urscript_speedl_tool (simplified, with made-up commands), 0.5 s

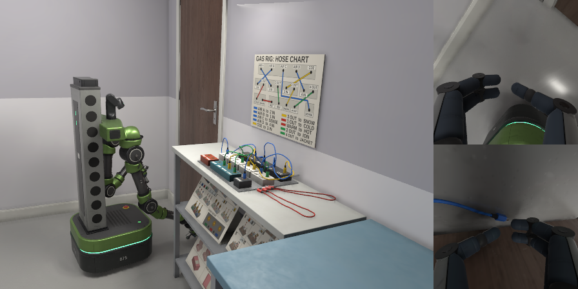R -101 1303 2309, 15 78 61, -78 -29 56, 16, tips 0 -17 129, 12 16 131, -12 16 131. L -579 991 2587, -9 94 33, 87 24 -43, 16, tips 0 17 130, 12 -16 131, -12 -16 130. Base. Camera 1334, 1 24 97, 100 -3 0

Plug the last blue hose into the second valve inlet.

right: speedl(in_tool([0.012, -0.008, 0.025, -0.07, 0.03, -0.11]), a=5)
right: rq_move(222)
right: set_thumb([0.000, 0.000, 0.000])
right: set_index([0.000, 0.000, 0.000])
right: set_middle([0.000, 0.000, 0.000])
left: speedl(in_tool([0.000, 0.000, 0.000, 0.00, 0.00, 0.00]), a=5)
left: rq_move(222)
left: set_thumb([0.000, 0.000, 0.000])
left: set_index([0.000, 0.000, 0.000])
left: set_middle([0.000, 0.000, 0.000])
set_base([0.000, 0.000, 0.000])
